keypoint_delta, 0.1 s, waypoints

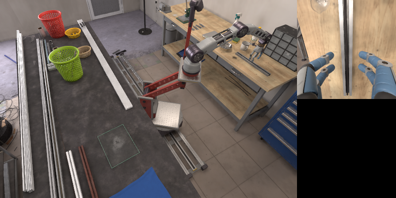R 1103 1144 1546, 0 100 0, 89 -1 46, 61, tips 18 -39 146, 18 39 146, -18 39 147, -18 -40 146. Base. Camera 2121, -1 76 65, 100 1 0

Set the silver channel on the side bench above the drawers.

R460430550496500498504500502t500499500i500501500m500500500r500500500 B500500500
